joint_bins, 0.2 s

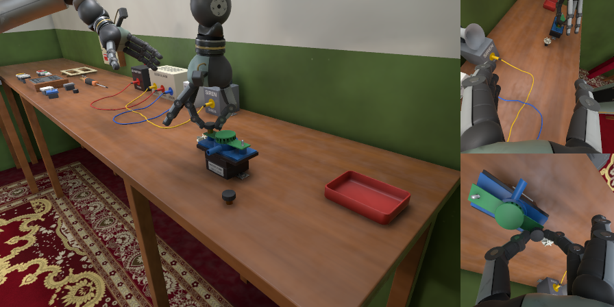R joints 118 16 -118 99 -62 27 35, 511 -46 101, -6 7 -100, -74 67 9, 19, tips 0 -20 145, 23 90 139, 0 17 146, -23 91 139. L joints 20 81 -4 109 -69 37 147, 485 319 190, 24 -77 -59, -93 -37 9, 126, tips 0 76 145, 23 -74 147, 0 -74 147, -23 -74 147. Torso joints 613. Base. Camera 198 -604 335, 49 75 -44, 82 -56 -5

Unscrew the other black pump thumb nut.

136 117 116 123 135 139 54 9 128 129 128 128 125 130 128 128 128 128 127 129 128 128 128 128 128 128 128 255 128 128 128 128 128 128 128 128 128 128 128 128 128 128 128 128
